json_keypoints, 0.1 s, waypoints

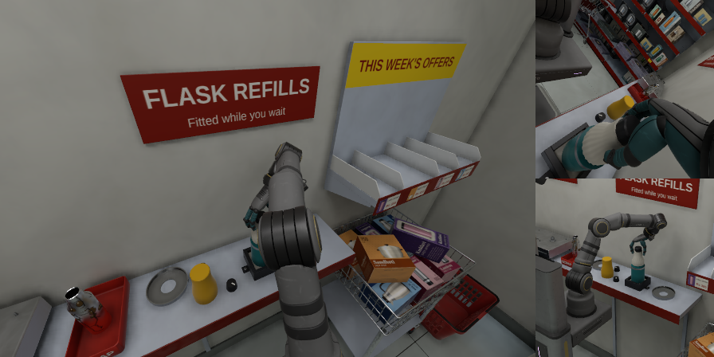R 442 -67 198, 0 0 -100, -18 98 0, 49, tips 13 9 104, 18 70 105, 3 71 105. Base. Camera 20 119 653, 75 -37 -54, -44 -90 0
{"arm": {"points": [441.3, -66.6, 317.9, 448.0, -100.6, 197.9, 435.3, -32.5, 197.9], "thumb": [12.7, 8.5, 104.4], "index": [17.9, 70.2, 105.0], "middle": [3.1, 70.5, 105.2]}, "base": [0.0, 0.0, 0.000]}

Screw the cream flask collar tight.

{"arm": {"points": [441.2, -66.3, 317.9, 448.0, -101.0, 197.9, 435.1, -32.0, 197.8], "thumb": [12.7, 8.6, 104.4], "index": [17.9, 70.8, 104.9], "middle": [3.1, 70.2, 105.2]}}
